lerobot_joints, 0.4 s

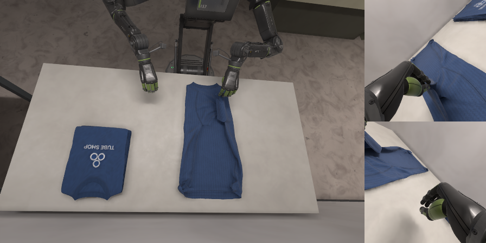R joints 60 68 -58 106 64 -49 21, 549 -302 942, 21 7 -98, 93 30 22, 4, tips 15 37 124, 21 56 125, 4 56 125, -12 57 121, -28 59 109. L joints 66 24 -60 101 33 -83 51, 572 51 957, 17 -3 -99, -97 18 -17, 0, tips 13 -41 124, 22 -53 126, 4 -46 125, -13 -47 121, -27 -49 109. Torso joints 385. Base. Camera 987 -235 1740, -31 9 -95, 0 100 10
{"right_j1.pos": 59.6, "right_j2.pos": 68.0, "right_j3.pos": -58.2, "right_j4.pos": 105.5, "right_j5.pos": 64.3, "right_j6.pos": -48.5, "right_j7.pos": 21.1, "right_grip.pos": 4, "right_thumb_x.pos": 14.6, "right_thumb_y.pos": 37.3, "right_thumb_z.pos": 124.0, "right_index_x.pos": 21.0, "right_index_y.pos": 56.1, "right_index_z.pos": 125.4, "right_middle_x.pos": 4.0, "right_middle_y.pos": 56.3, "right_middle_z.pos": 124.9, "right_ring_x.pos": -12.4, "right_ring_y.pos": 57.1, "right_ring_z.pos": 121.4, "right_little_x.pos": -27.9, "right_little_y.pos": 58.5, "right_little_z.pos": 109.0, "left_j1.pos": 65.6, "left_j2.pos": 24.5, "left_j3.pos": -60.0, "left_j4.pos": 101.0, "left_j5.pos": 32.6, "left_j6.pos": -83.4, "left_j7.pos": 51.0, "left_grip.pos": 0, "left_thumb_x.pos": 13.3, "left_thumb_y.pos": -41.3, "left_thumb_z.pos": 124.5, "left_index_x.pos": 21.8, "left_index_y.pos": -52.6, "left_index_z.pos": 126.3, "left_middle_x.pos": 4.0, "left_middle_y.pos": -46.4, "left_middle_z.pos": 124.8, "left_ring_x.pos": -12.7, "left_ring_y.pos": -47.3, "left_ring_z.pos": 121.2, "left_little_x.pos": -27.2, "left_little_y.pos": -49.1, "left_little_z.pos": 109.1, "t1.pos": 385.5, "forward.pos": 0.0, "left.pos": 0.0, "turn_left.pos": 0.0}

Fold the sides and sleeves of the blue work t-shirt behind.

{"right_j1.pos": 59.6, "right_j2.pos": 68.0, "right_j3.pos": -58.2, "right_j4.pos": 105.6, "right_j5.pos": 64.3, "right_j6.pos": -48.5, "right_j7.pos": 21.1, "right_grip.pos": 4, "right_thumb_x.pos": 14.7, "right_thumb_y.pos": 37.0, "right_thumb_z.pos": 124.1, "right_index_x.pos": 21.1, "right_index_y.pos": 56.3, "right_index_z.pos": 125.5, "right_middle_x.pos": 4.0, "right_middle_y.pos": 56.5, "right_middle_z.pos": 124.9, "right_ring_x.pos": -12.4, "right_ring_y.pos": 57.3, "right_ring_z.pos": 121.3, "right_little_x.pos": -27.8, "right_little_y.pos": 58.5, "right_little_z.pos": 109.0, "left_j1.pos": 64.3, "left_j2.pos": 18.7, "left_j3.pos": -62.6, "left_j4.pos": 97.5, "left_j5.pos": 28.1, "left_j6.pos": -83.0, "left_j7.pos": 53.6, "left_grip.pos": 0, "left_thumb_x.pos": 16.8, "left_thumb_y.pos": -58.6, "left_thumb_z.pos": 117.5, "left_index_x.pos": 19.7, "left_index_y.pos": -37.4, "left_index_z.pos": 120.0, "left_middle_x.pos": 4.6, "left_middle_y.pos": -43.5, "left_middle_z.pos": 123.1, "left_ring_x.pos": -12.7, "left_ring_y.pos": -47.1, "left_ring_z.pos": 121.1, "left_little_x.pos": -27.0, "left_little_y.pos": -49.6, "left_little_z.pos": 109.0, "t1.pos": 385.5, "forward.pos": 0.1, "left.pos": 0.0, "turn_left.pos": 0.0}
